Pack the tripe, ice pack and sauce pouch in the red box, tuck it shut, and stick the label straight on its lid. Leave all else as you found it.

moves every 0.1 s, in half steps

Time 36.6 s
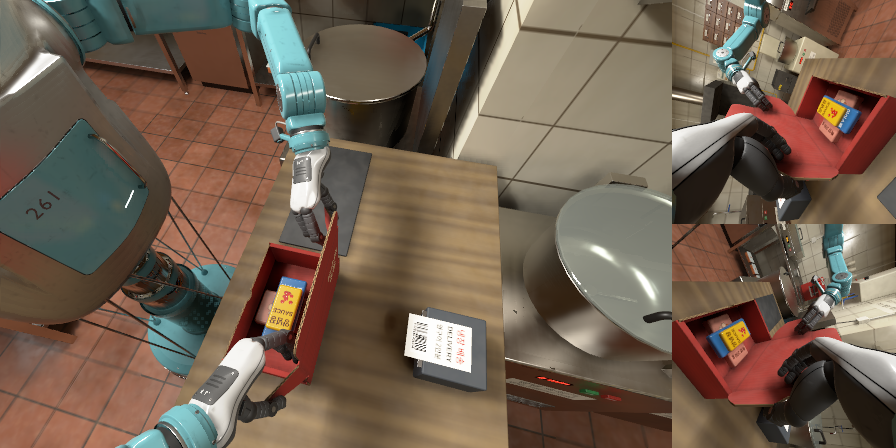C559 R481616259549587498525488596042t514518624i521575625m504573625e392589207 L496616319543588479524512596036t515479624i521429625m505427625e459567418

R493500519500542500500m499502501 L485500487500458500500t501500500
R495500518501538502500m499503501 L487500486498460501500t501503500i500496500m499497500
R498500514502530499500t502502500e501502502 L492498488498470501500
Rm500504501 L497498493500484500500
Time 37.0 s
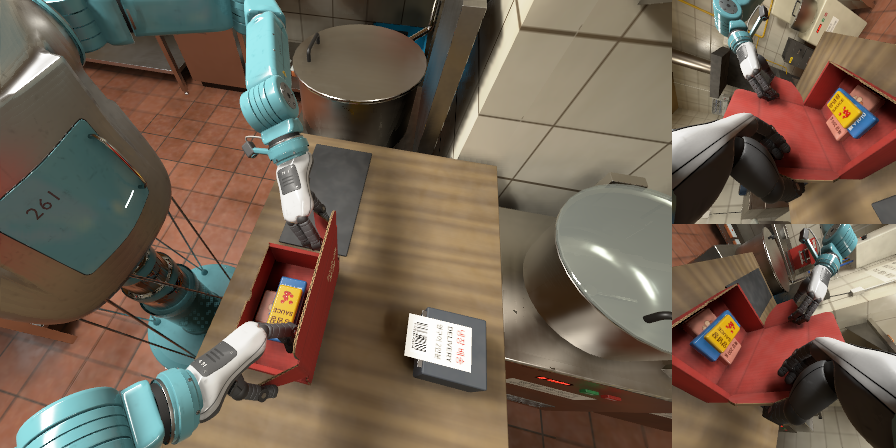C559 R480616261547587487547488588042t515517625i521575625m504574625e391590206 L494616317547587489500513599042t514483624i521425625m504426625e459568416

Rt502502499 Lt501500501
hold
R500500500t502502499m499500500 L500500500t501500501m500500501
R500500504t501500500i500496501m500495500 L496500497t501499500i500504501m500504501
R498500510500502500500 L491500491500498500500
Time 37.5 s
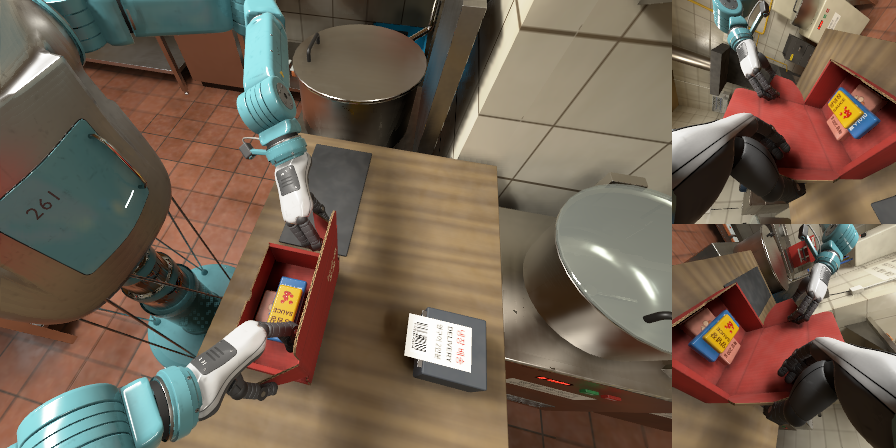C559 R480616262547587487547488587040t515519624i521574625m504574626e391590206 L494616316547587490499512599043t514484625i521425625m504426625e460568416

R495500513500504500500t500499500i500496500m500494499 L490500487499496498500m500505500
R493500514i500494499m500494499 L488500488498496496500i500506500m500506500
R493500514501502502500i500493500m500494500 L489500492499498494500t501499500i500507500m500506500
R494502511t500501500i500495500 L489502494498500492500i500507500m500506500
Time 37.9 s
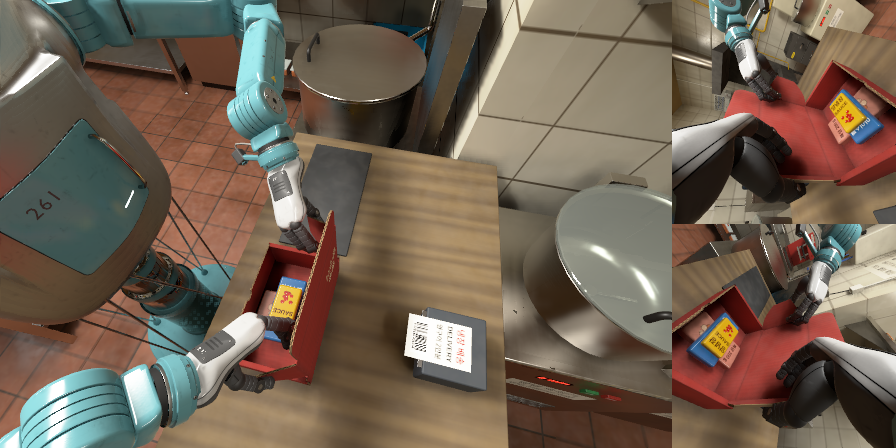C559 R479616264547587487549487587036t515516624i521567625m504566625e391591207 L491616314550586490498513599037t515485625i521432626m504433626e460570414

R495502509500500504500i500496500m500496500 L489502496497500488500i500507500m500506500
R494502507500498504500t501501500i500494500m500495500 L493502499498500486500i500507500m500506500
R494502507m500495500 L494504501497502484500i500507500m500506500
R495502504501498502500t501502500i500495500m500495500 L494504501497502484500i500507500m500506500
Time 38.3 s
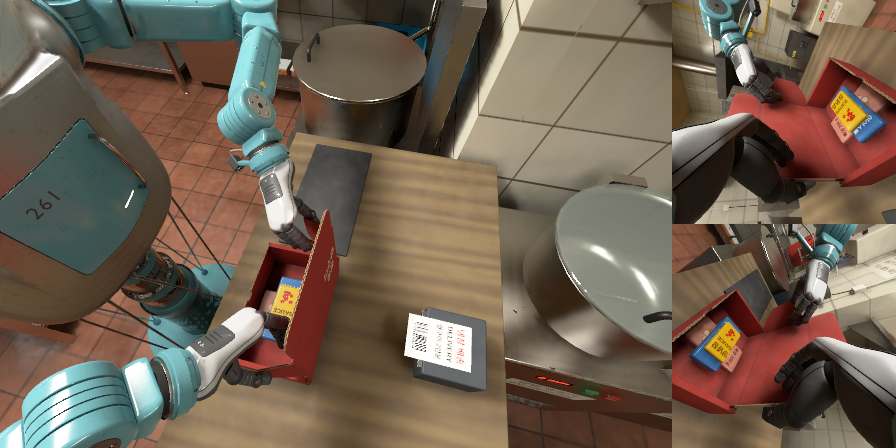C559 R478616266545588487548488587032t514514624i521561626m504561625e392591207 L490616314558581488500515599030t515485625i521440626m504440626e459574416

R495502503502498504500i500494500m500495500 L492504502497502484500i500507500m500506500
R496502502502498504500i500494500m500495500 L494504501497502484500i500507499m500506499
R496502502501498502500i500494500m500495500 L494504501497502484500t501495500i500503499m500501499
R496502502499498503500i500494500m500495500 L494504501497502484500t501487498i500506497m500502498
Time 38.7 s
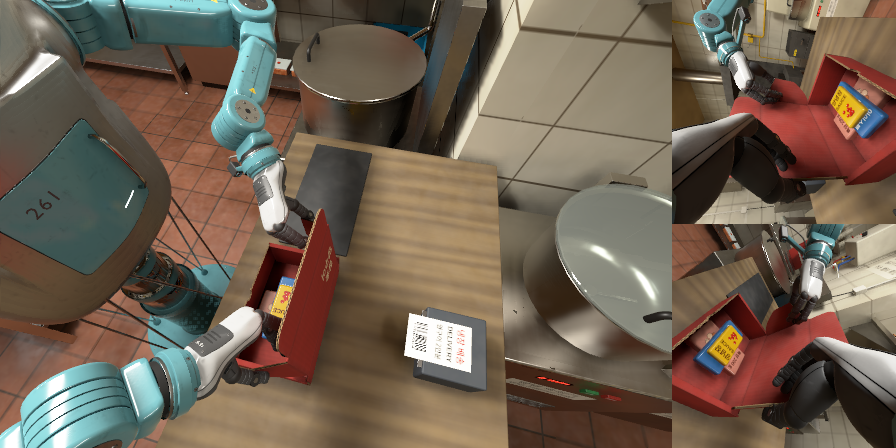C559 R477617266543589489547489588026t514514624i521555626m504555626e392591207 L489616314567573485503517598022t514485625i521448625m504447625e457579417

R496502502499498503500t501506500i500498499m500499499 L494504501495502485500t502480497i499509496m500503498
R499502503501498502500t502514498i499494497m500498498 L494504501495502485500t502478495i499510495m500505497
R496504502501498502500t502521497i499490495m500497498 L493502499497504484500
R496504502501498502500t503522496i499491494m500496498 L493502499497504484500t501485496i500507498m501506499
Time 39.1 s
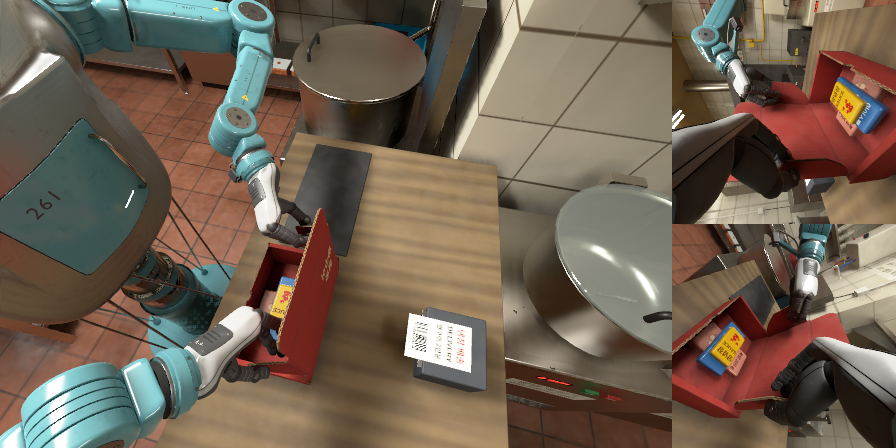C559 R476617267542590489546489588012t514522624i520547624m504552624e392591207 L488617314574564482507520598001t516470622i520456621m504451622e454583419

R498502501501498502500t502520496i500494497m501494499 L493500499496502486500t501488497
R498500501501498502500i500494498m501494498 L493500499497502488500t501487497i499508498m500505500
R498500501i500493498 L496502500498502492500t502485496i498509496m500506498
R498502501t502513497i499491497m500494499 L496502500498502492500t502483495i497508496m500506498
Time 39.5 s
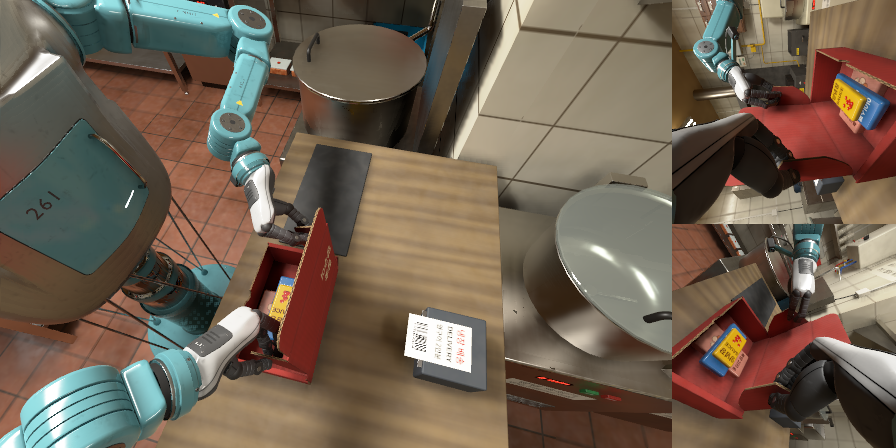C559 R476617267541591490545489589000t515531623i522543622m505548623e392590207 L487617314579557479511521597000t515470623i521458623m504453624e452587420

R498502501501500502500t501509498i498495498m500496500 L497502499t502482495m501507498
Rt502511497i498494497m500496499 Lt502481495
hold
Ri500495498 Lt503481494
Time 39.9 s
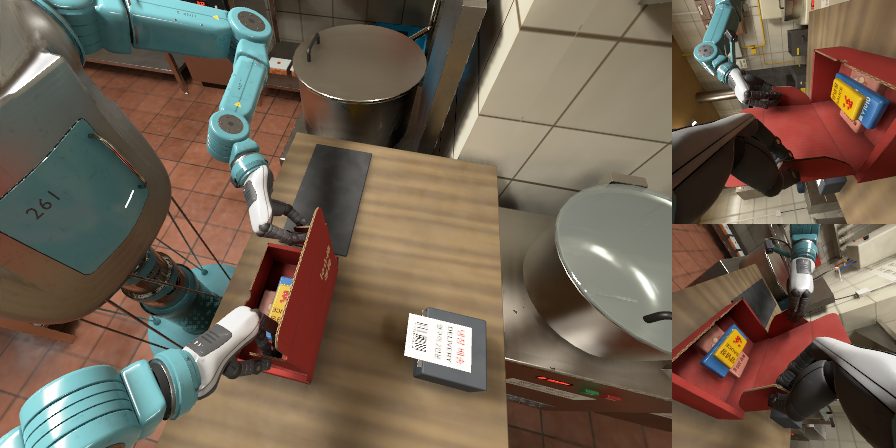C559 R476617267541591490545489589000t515530623i520542622m505547624e392590207 L487617314580555478512521597000t515470624i522458622m505454625e452588420

Rt502514496i500494497m500496498
R498504501499500498500t503516495i500492496m500495498 L500502500499500498500
R493508503497500495500i499492496 L494506501498500492500e494510501
R485512505497500488500t503519494m500494497 L486512502498500486500e486524504
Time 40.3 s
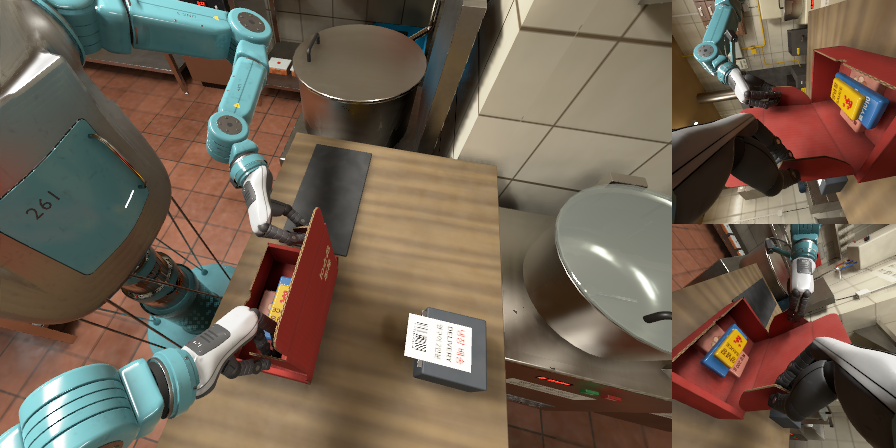C559 R475618267542590490544490589000t514530623i520542622m504546624e391591207 L486617314582553478512521597000t515470624i522458623m505454625e451588420

R478516506497500484500 L479518503494500478500m499507496e474540506
R477520507495500480500 L476522505492500473500e464552508
R477522507494500478500 L476526505493500470500
R476524505497500479500 L477528507493500470500
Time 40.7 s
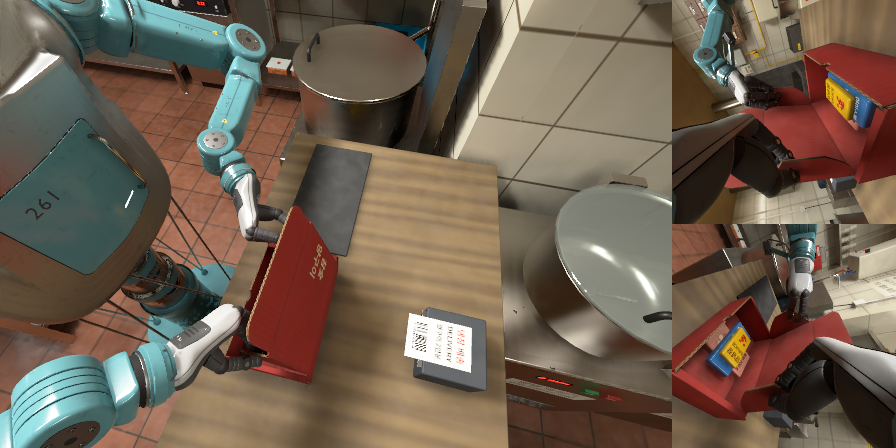C559 R471621268554583486542487590000t514530623i521542622m504546624e383593205 L481620315590537476516523596000t515470624i522458622m503454625e445598422

R478524504497500479500 L478528506493500470500t504482495
R480526505495500480500 L480530505493498470500
R480526505495500480500 L482530504492498473500
R484524503495500480500 L485530505493500477500
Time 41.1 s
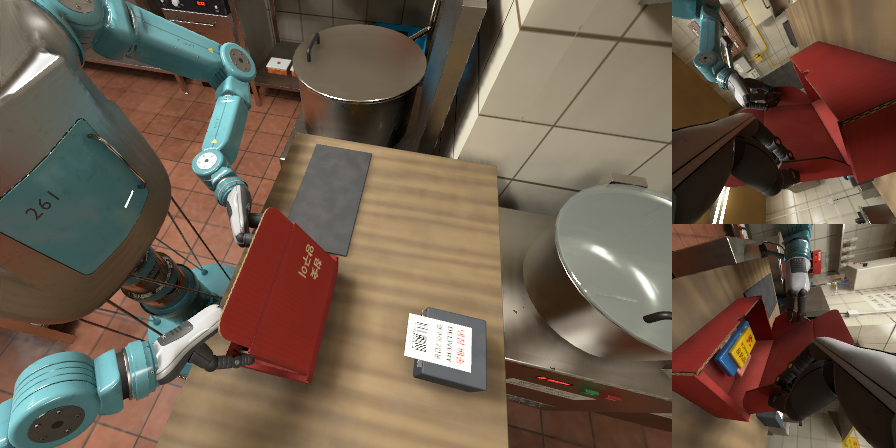C559 R466625269566574484540484590000t514530623i521542623m504546624e375597205 L477625316596516475521524595000t515470624i522459622m503454625e436608423

R488520503497500484500 L490524502496500482500t505481494m503508495
R492514502498500490500 L494516501497500488500
L498510501
L500506500499500498500
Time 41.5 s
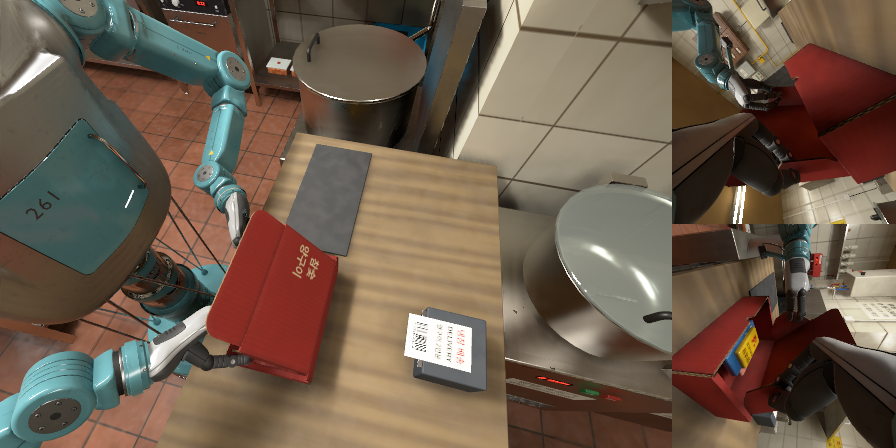C559 R464628270572568483538482591000t514530623i521542623m504546624e370600206 L475627317597506475523524594000t515470624i522458622m503454625e432611423

hold
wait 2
Rt504517495m501495498 Li497508496m503509494
R501500497t502508498i499496498m501498499
Rt500499500i500501500m500501500
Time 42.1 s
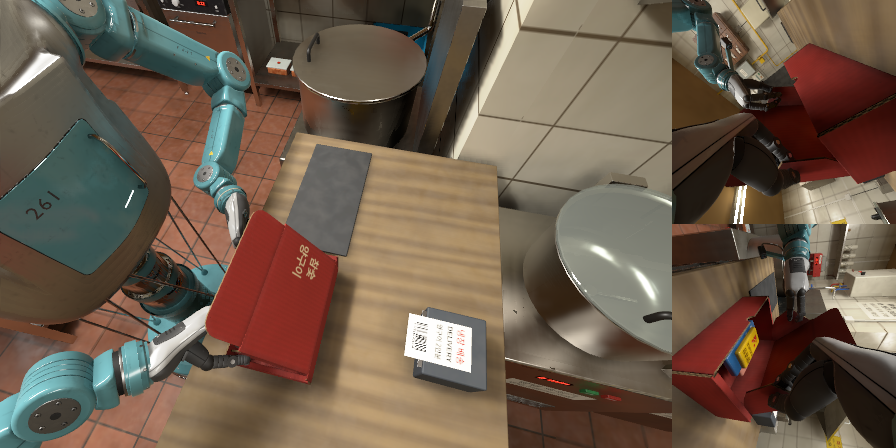C559 R464628270572568483538482591000t515530624i521542623m504546624e370600206 L475627317597505475523524594000t515470624i522459622m503454625e432611422

R501502497 L503502501
R501502497t500499500i500502501m499502500
R499498498t500499500i500503501m500502500
R483482501t500497500i501504501m500504500 L502502499
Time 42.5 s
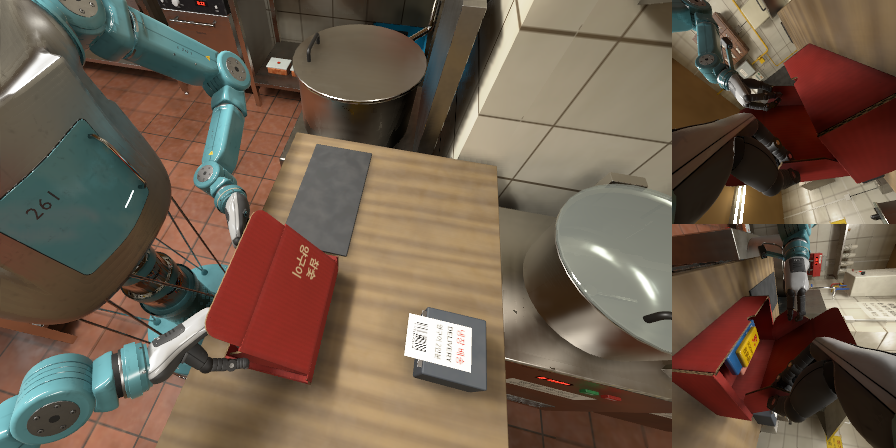C559 R464628269572568483539482591004t514527624i521545624m503548624e370599206 L475627317597505475523524594000t515470624i522459622m503454624e432611423

R465466496502500499500t501491500i501515501m500515500 Lt506482494m503510494
R450460464513502500500t501488500i502524502m500518500
R450458431527506501500t501485500i501531500m500520500
R466458428534506502500t500483500i499525500m500519500
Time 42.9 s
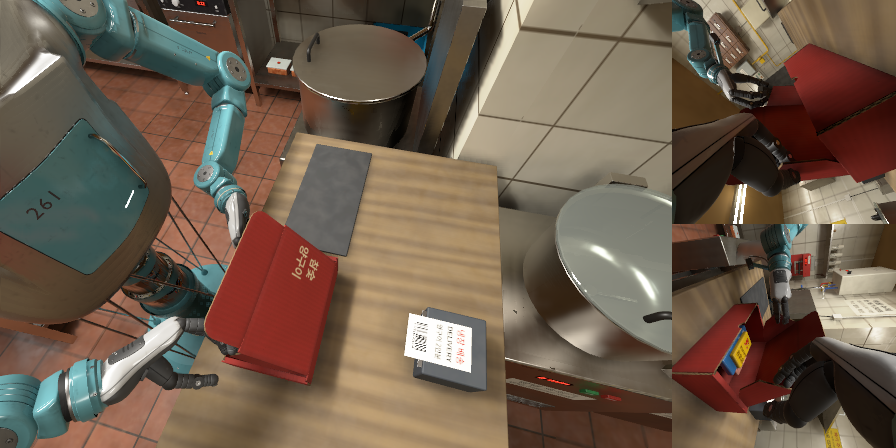C559 R455620262571569488541474588035t515516624i522564625m503568625e358586199 L475627317597505475523524594000t515471624i521459622m503454625e432611422

R485456443538506502500t500488500i499519500m501517500
R497452455543506502500t500494500m501512500
R510434473549506501500t500501500m501505500
R522414494558508502500t500503500
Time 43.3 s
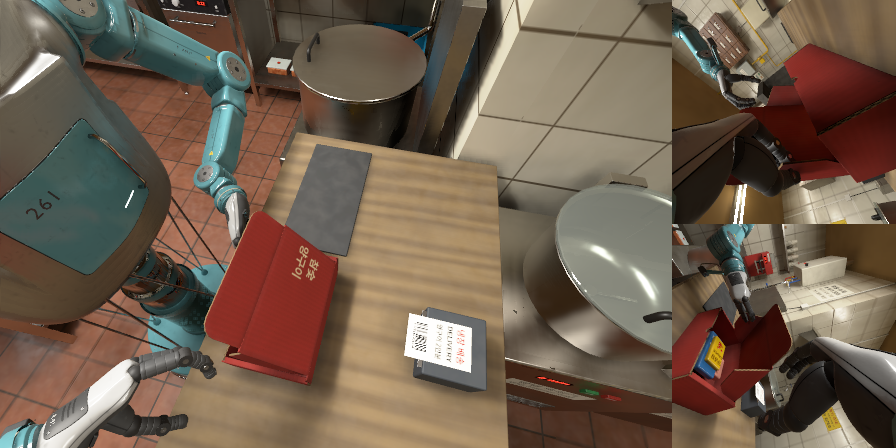C559 R453608254570571507544449573063t515505624i521583625m504583625e351569195 L475627317597505475523524594000t515471624i521459622m503454625e432611422

R531406510563510504500t500504500 Lm502511493
R532408521563510504500t500504500
R534422548563510502500 Lt507480494
R535444579561510503500e548658546
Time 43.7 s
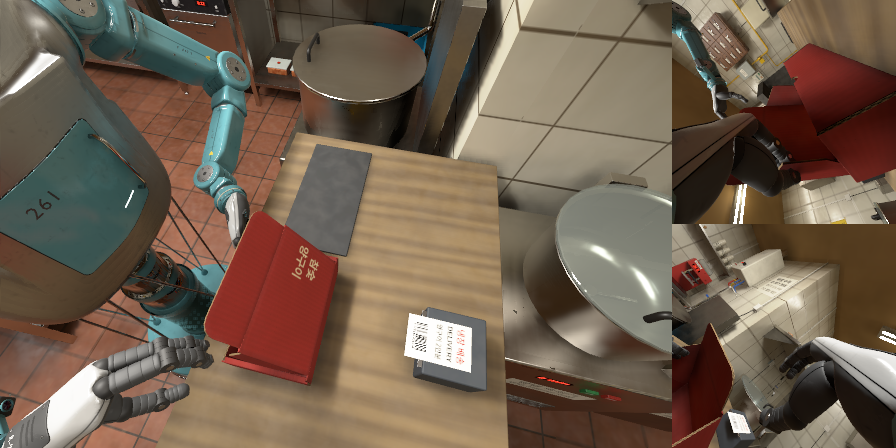C559 R460589260570563534550423540059t515510624i521583625m504583625e353578197 L475627317597505475523524594000t515471624i521459622m505455624e432611422

R533470608554508501500e571680577
R529490623545508501500e578676609
R528500630540506501500
R527502633540506501500
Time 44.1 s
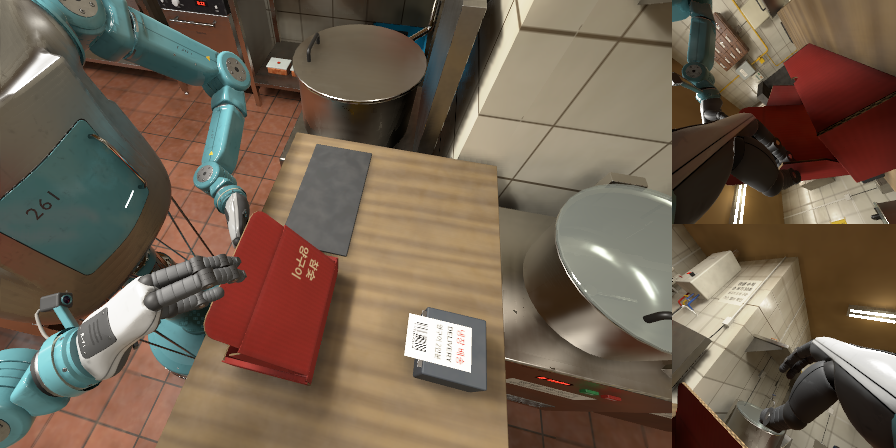C559 R467585285571549550553415508058t515510624i521583625m504583625e369615219 L475627317597505475523524594000t515471624i521459622m505455624e432611422

R523508620536506501500
R518512600529504500500
R509524562518502500500
R501536526
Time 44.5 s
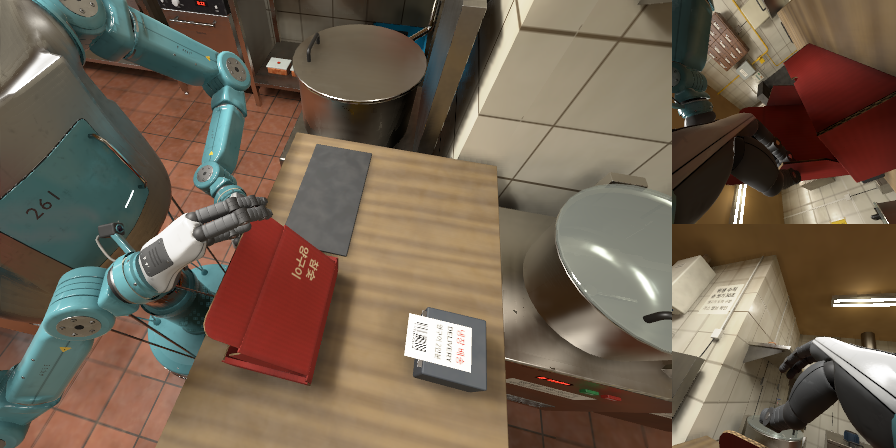C559 R471588306573538557553416488058t515510624i521583625m504583625e372631249 L475627317597505475523524594000t515471624i521459622m505455624e432611422

R492540506
R486536502
R486534502
R488536503t499497500
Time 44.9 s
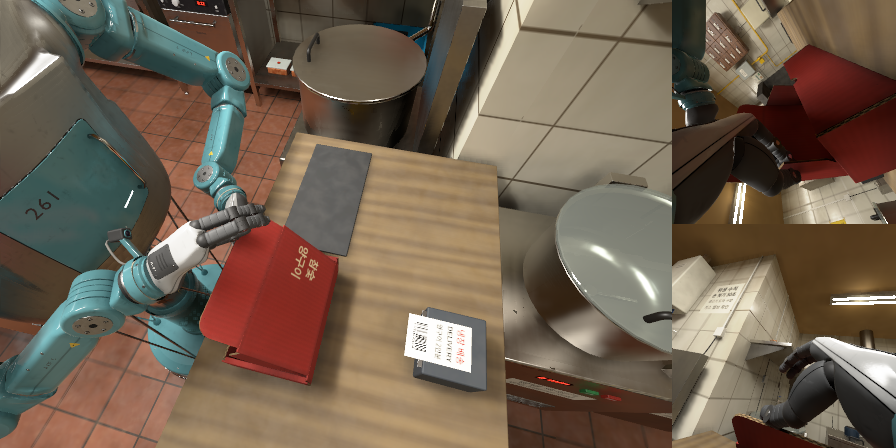C559 R468595307573538557553416488054t517514624i521583625m504583625e365632251 L475628317597506475523524594000t516471624i521459622m505455624e432611423

R490540502t498495500
R494542501t496494500
R498542501499502507500t495493500
R504540500500504513500t494493500
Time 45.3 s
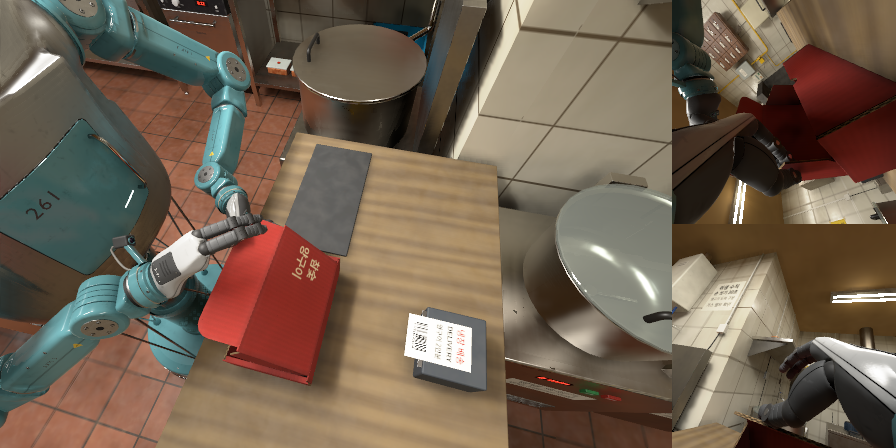C559 R466602308572540557555418487056t519512624i521583625m504583625e359633253 L475628317597506475523524594000t516471624i521459622m505455624e432611422

R513536499499506522500t493494500
R516536497498508529500
R515530495498508529500t493494500 Lt506481494
R514524496499506527500
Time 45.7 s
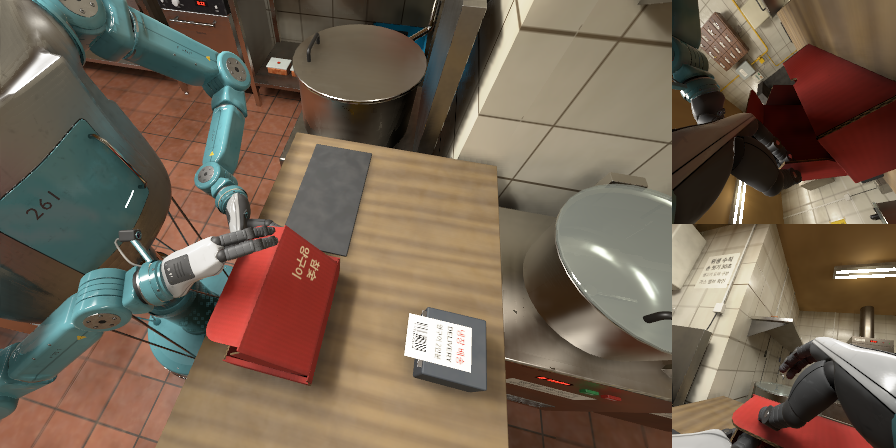C559 R468609308566552554569429484057t517511625i521583625m504583625e361634257 L475628317597506475523524594000t516471624i521459622m505455624e432611422

R509514496500504518500t492494499
hold
R503508496498500501500
Rt491493499
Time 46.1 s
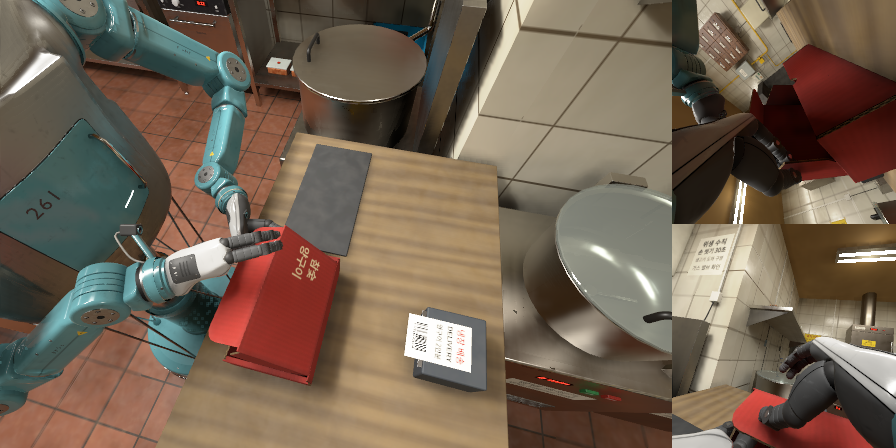C559 R468610307563557553574435483057t517511624i521583625m504583625e363634258 L475628317597505475523524594000t516471624i521459622m505455624e432611422

hold
R501506497 L500498500t504488497i498504498m500506496
R501502497t490493499 Lt501498500i500501500m500501500
R499498498e505498491 Lt500501500i501499500m500499500
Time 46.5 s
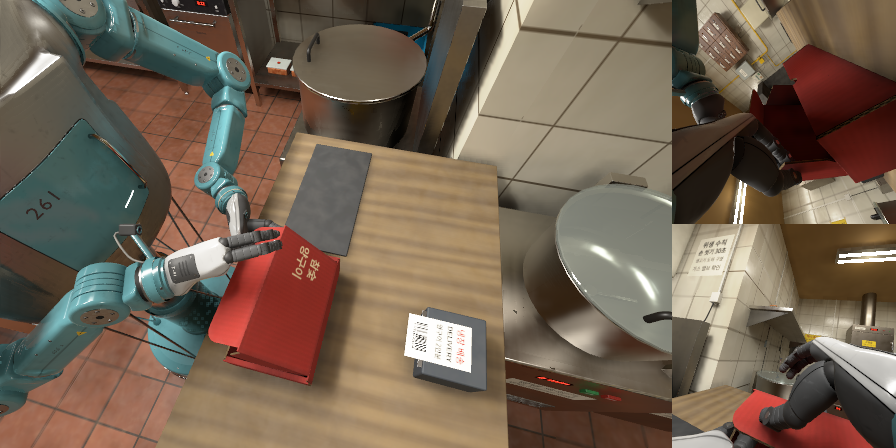C559 R468609307563557553574435483058t515510624i521583625m504583625e363634258 L475628317597505475523524594001t516472625i521459622m504454625e432611422

R499492498e508498485 L501498502t500501500i501499501m500498500
R499490498e510498484 Lt500501499i501498501m500498499
R499492498e510496484 Lt500502499i501497501m500497499
R499494498498500501500t496497500e508496485 L494502505t500506500i502487502m500488501
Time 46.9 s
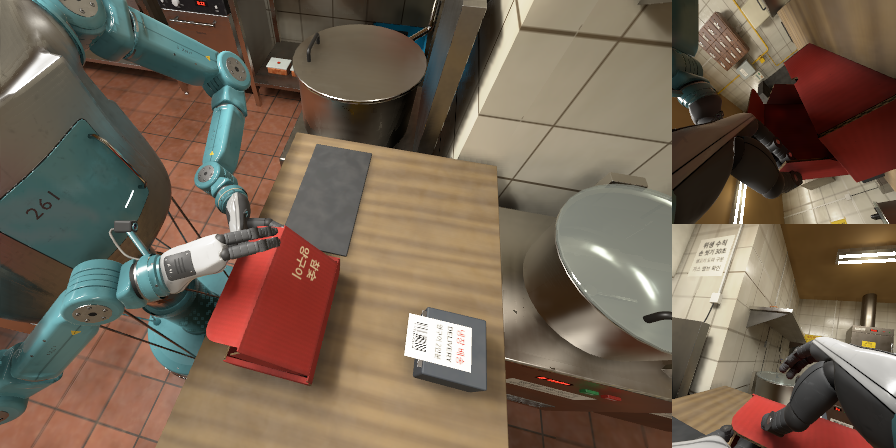C559 R468607308563557553574435483061t511507624i521583625m504583625e365634256 L475627317597505475523525594005t516474624i522457623m504451624e432611423

R501496497499500503500t498498500e509498491 L472508511t499510500i501477502m501479501
R501500497500500504500t499499500e509500496 L458508528499500507500t499513500i501474501m500477501
R501502497499500507500t499500500 L464504559498496523500t499515500i499474500m500479500e482472555
R502502499499502507500t500501500 L484496578497494541500t500517500i498476500m499481500
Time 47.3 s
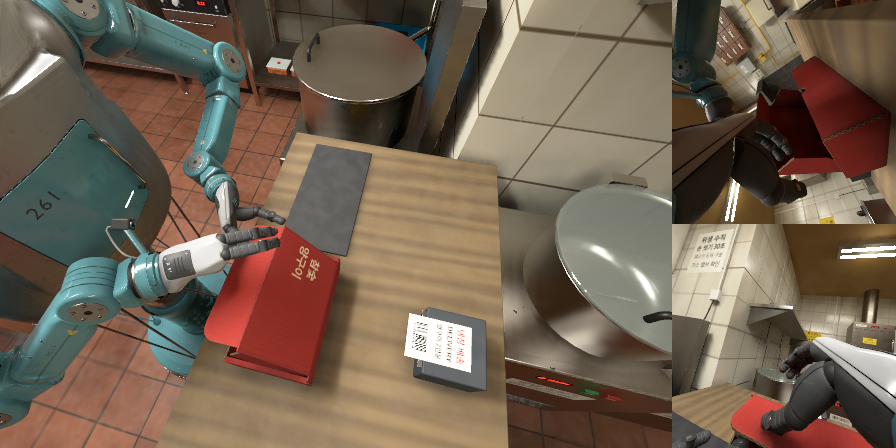C559 R468607307561560553576438483061t512508624i521583625m504583625e367633255 L468629326596516476519528594047t515489624i523428625m505425625e429609429

R503502501500502509500t500501500 L510494577496492553500t500516500i498480500m500483500
R503502501499502512500t501501500 L533494562494492558500t500509500m500488500
R504502500498502514500t502500500e524496495 L547498540494492558500t500503500i499494500
R504504500499502516500t502500500 L556504520495492560500t500498500
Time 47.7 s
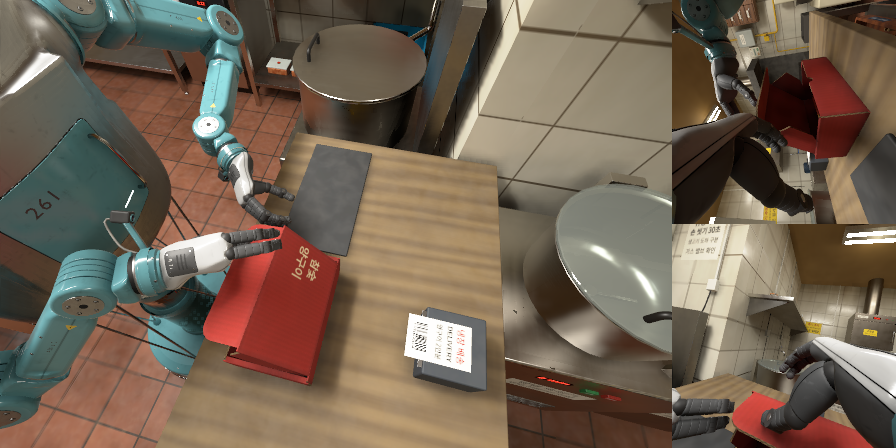C559 R468607307556565551581445482058t513510624i521583625m504583625e370633256 L475629338582553480500535594074t515500624i521411625m504411625e430595440

R504504500500502515500t502500500e533494489 L558510506495490560500t500496500
R503504501500502515500 L560514496495490560500t500496500
R504504500499502516500t501499500e535492490 L562516491494492562500
R504502500499502516500e537490489 L564514490494492562500
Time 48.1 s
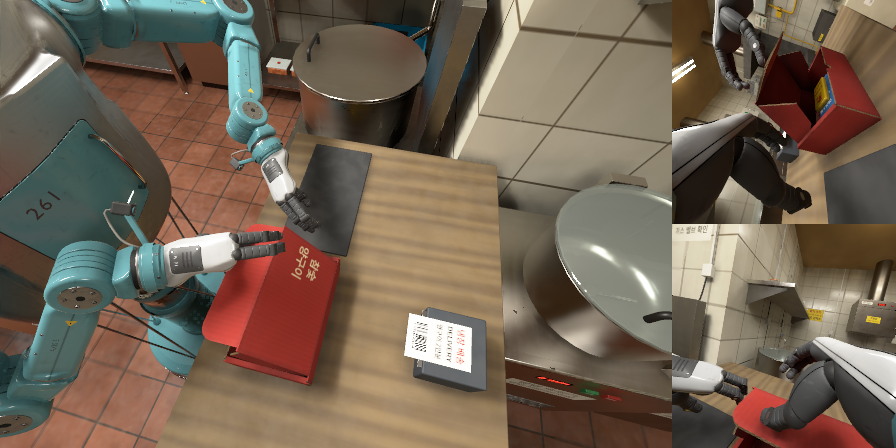C559 R469608307548572550587455481057t515511624i521583625m504583625e377632254 L487633337553583482478534592071t515496624i521411625m504411625e440586437

R504502500499502516500e534488488 L562514491495492560500
R503502501500502515500 L558514491494492554500e559432457
R500502500501502511500e522492494 L542510491495494542500e549436459
R500502500499500507500t500497501 L531508495497494532500e537450465
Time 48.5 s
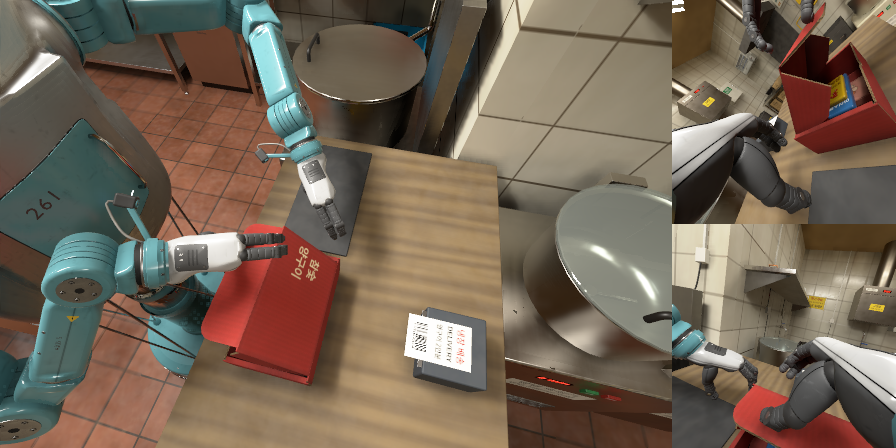C559 R469609307542576550591463479057t516511624i521583625m504583625e383630253 L496636335522596481464526589070t515496624i521411625m504411625e451573429

R500502500498500505500 L523508493497496526500e533452462
R501502502500500504500e512496497 L523510493498496525500e532452459
R503500501500500504500e512494492 L527510492498494525500e527470459
R502500499500500504500e512492492 L526514485497494528500e518508463
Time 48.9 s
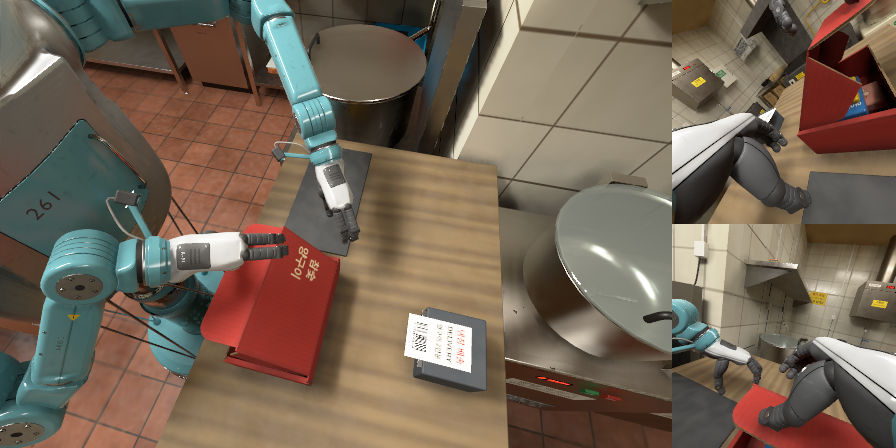C559 R469609307539578549592467480059t516509625i521583625m504583625e386629251 L501639333505598480456520588070t515496624i521411625m504411625e458564421

R500502500501502506500e513494494 L524518480496496530500
R500502500501502506500t499499499e513494494 L520520477497496532500
R503502501499500507500 L513526465497496532500
R502502499499500507500t498499499 L501536446496496530500
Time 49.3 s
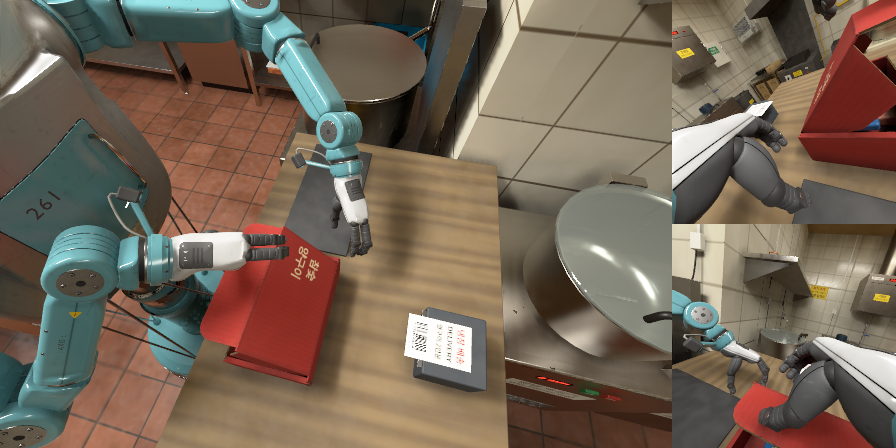C559 R469609307535580549593471479058t516510624i521583625m504583625e389627250 L504644327483596478450511586070t515496624i521411625m504411625e460573412

R502502499 L487542440497496526500
R502502499500502504500 L475538447497496521500
R500502500500500504500 L471526467
R501500502500500504500e513492490 L473516490500498504500
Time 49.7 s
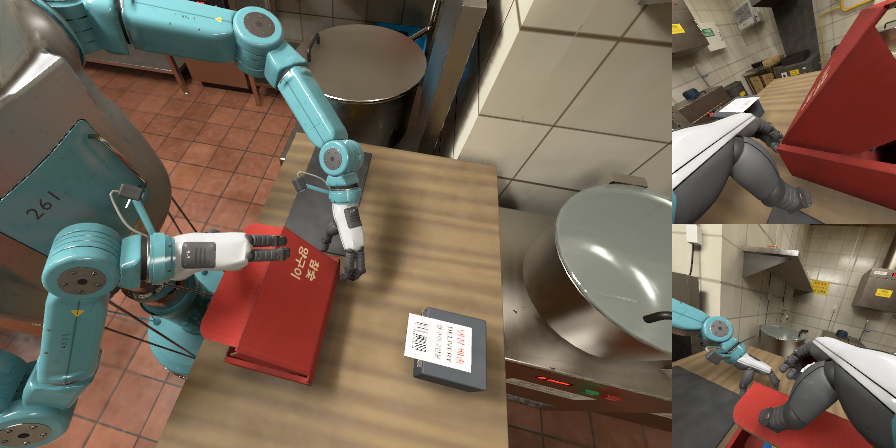C559 R469610307533581549594475479058t516510624i521583625m504583625e391627251 L499650317471593476447505585070t515496624i521411625m504411625e461580402

Rt498499500e512490488 L480508500
R500500500499500503500t498499500
hold
hold
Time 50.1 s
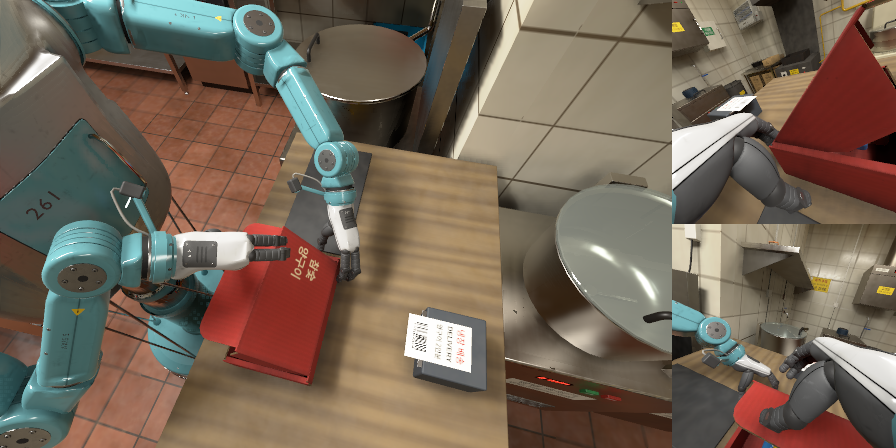C559 R469610307531582549595476478058t515510624i521583625m504583625e392626250 L497651318471593476447505584071t515496624i521411625m504411625e461580403

R504508498500500504500
R507518497501502511500t498500500
R511526495501502513500
R511528495501502511500
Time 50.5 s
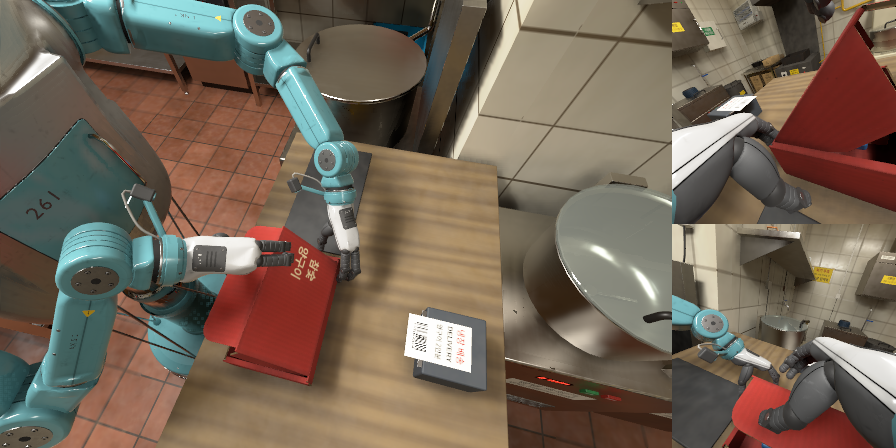C559 R470613307526583549596483477060t515508624i521583625m504583625e393625250 L497651318471593476447505584071t515496624i521410625m504411625e461580403

R511532495499500503500t498502500
R510534498498500496500 Li501500501
R507538497497500493500t497504500
R505536497496500491500 L500500500
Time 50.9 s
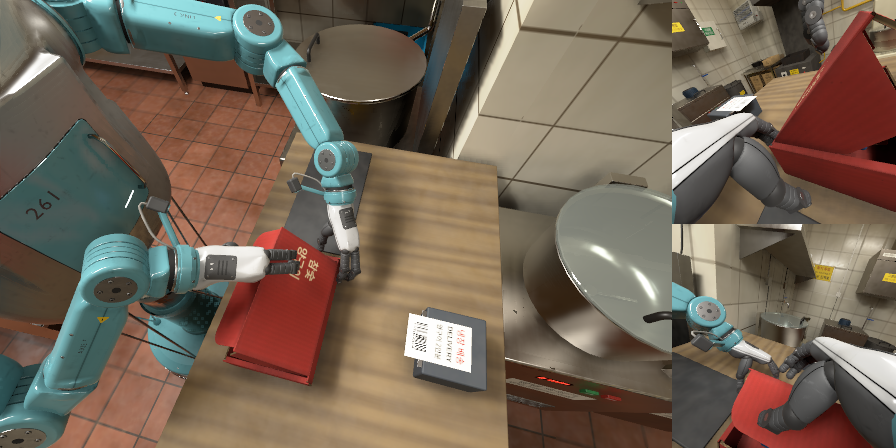C559 R472620306527583548596482478061t516508624i521583625m504583625e390627250 L497651318471593476447505584071t515496624i521410626m504411625e461580403

R508530498498500496500t497505500 Li501501500
R510526498501500502500 Li501502500
R505528497500500500500t497505500
R499534498497500493500
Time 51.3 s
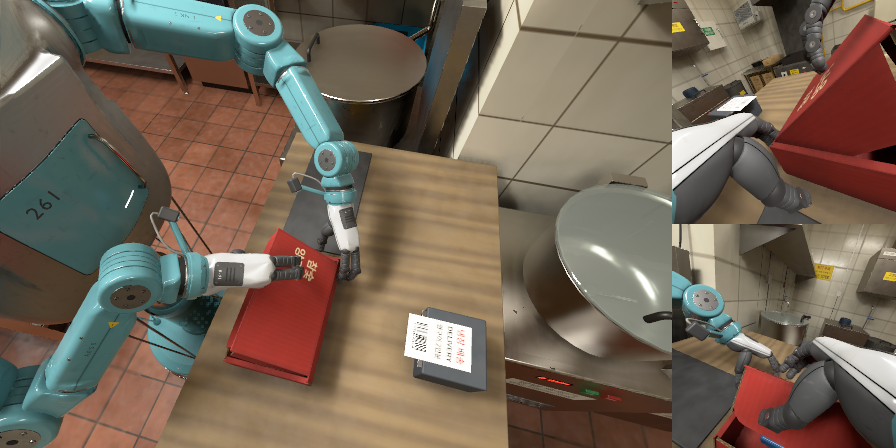C559 R473625306527583548596481478059t516509624i521583625m504583625e387628249 L497651318471593476447505584071t515496624i522410626m504411625e461580403

R494536501496500486500t496505500 Li500502500
R492534502496500482500t496505500
R494528501497500484500
R497518499497500488500
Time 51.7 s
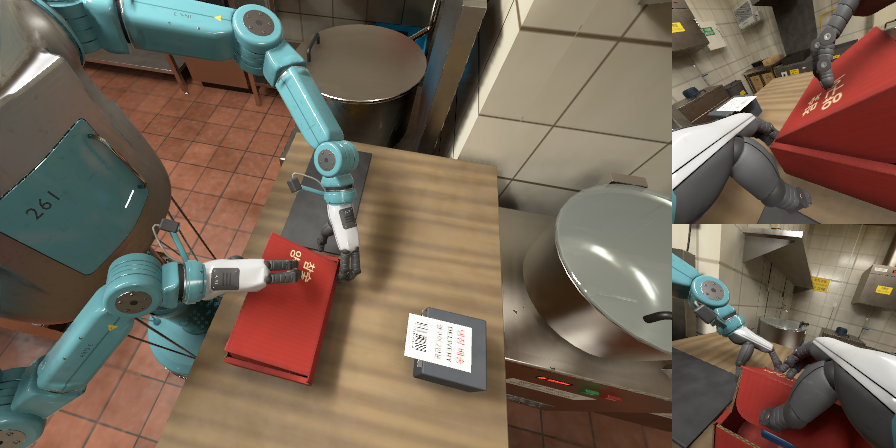C559 R471631306536581546593471478059t515510625i521583625m504583625e379630249 L497651318471593476447505584071t515496624i521410626m504411625e461580403

R500510500
R500506500498500496500t497505500
R502504499m499500501 Li500502499
Li500503499
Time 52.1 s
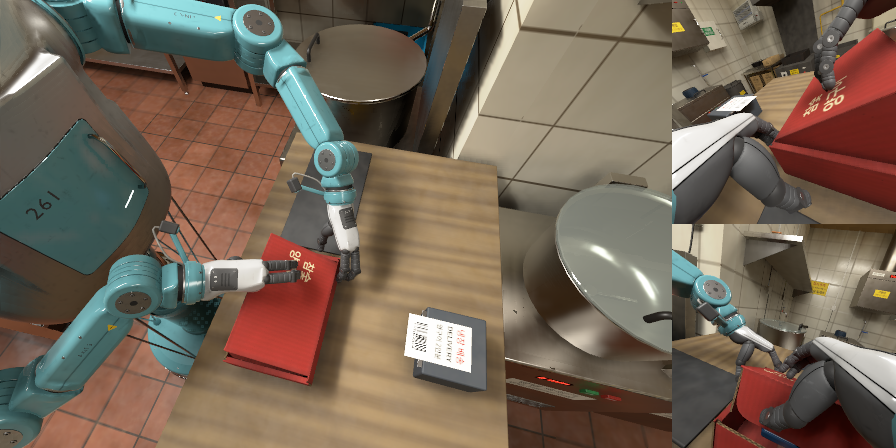C559 R471631306537581546593469478058t515510625i521583625m504584625e377630249 L497651318471593476447505584071t515496624i521410625m504411625e461580403

hold
Rt497505499
R501506497498502496500m500499500
R497512499498502490500 Li500502501
R492518502497500484500e468504497
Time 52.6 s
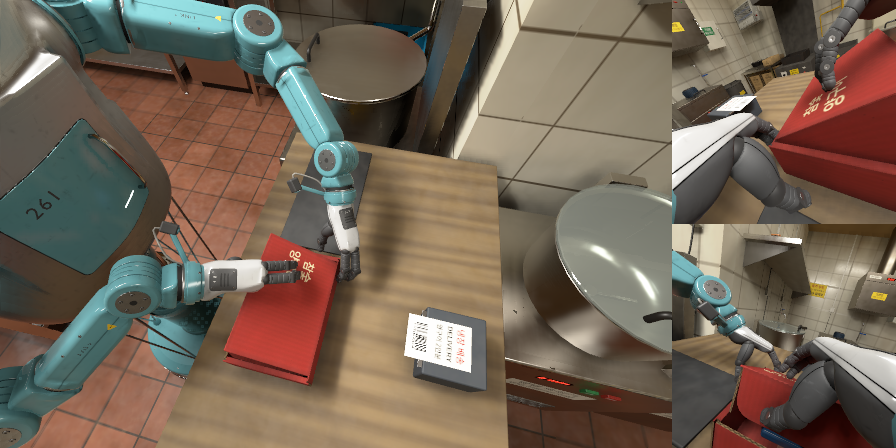C559 R471632306540580545592466478058t515511624i521583625m504584626e375631249 L497651318471593476447505584071t515496624i521410625m504411625e461580403

R486520504494500478500t497504500e456506501
R480516509493500477500t497503500m500498499
R474510515495500480500m500497499 Li501503500
R475504516497500488500t498502500m500496499
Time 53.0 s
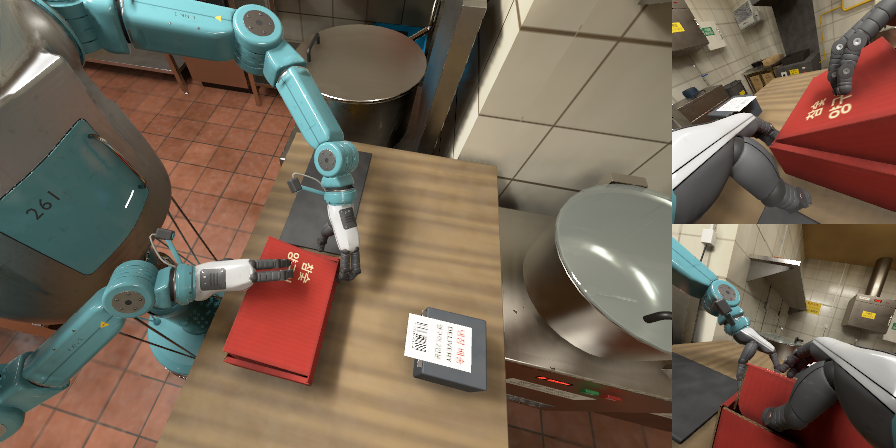C559 R467635308552575542586453479057t513512624i521583625m504586625e366632251 L497651318471593476447505584070t515496624i521411625m504411625e461580403

R478504515t500501500
R485506511502498508500
R492508506505498520500t502498500m500494499 Li500499500
R497508504506500528500t503497500m501493499 Li499498500
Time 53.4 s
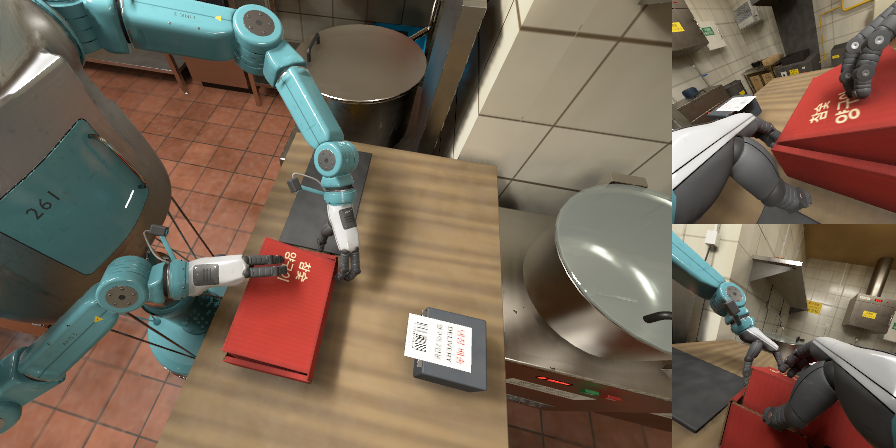C559 R464635310548576543588456479057t513513624i521583625m504587625e364633252 L497651318471593476447505585069t515496624i522413625m504411625e461580403

R499508503507500530500m501492499
R501506502508500532500
R503506501508500532500m500492500 Li500499500
R503508501506500528500
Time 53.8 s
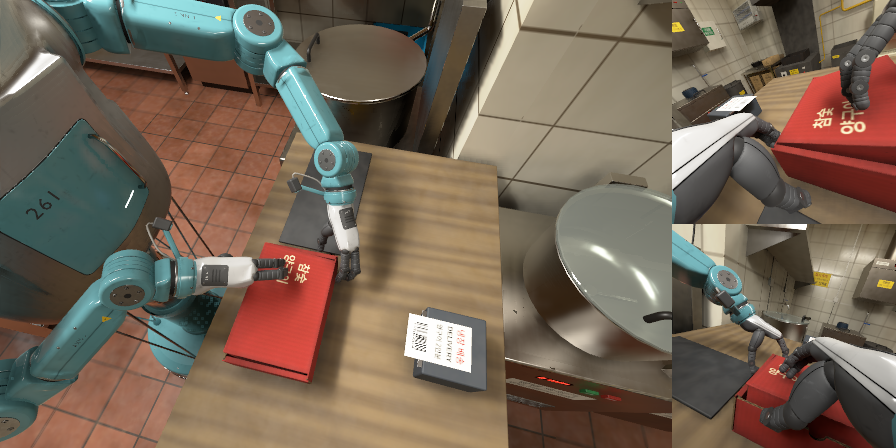C559 R464637310531583547595478477057t515511624i521583625m505583625e372632252 L497651318471593476447505585070t515496624i521411625m504411625e461580403

R502512499505500524500m499494500e530494497
R502512499503500516500m499496500
R500514500502500510500m499498500
R500512500m499499500
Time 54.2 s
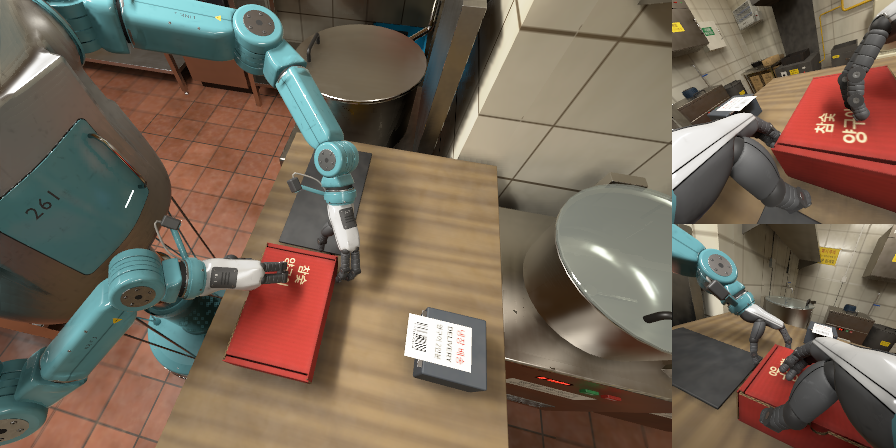C559 R464639310520584550597490477056t515511624i521583625m505580625e376631252 L497651318471593476447505585070t515496624i521411625m504411625e461580403

R500508500m499500500
hold
Rm499501500
Rm499502501
R500500500t500504500i500497500m499497500 L502498499t500496500i500503500m500503500
R499480498t500509500i500491500m500492500 L512482497t500491500i500509500m500508500
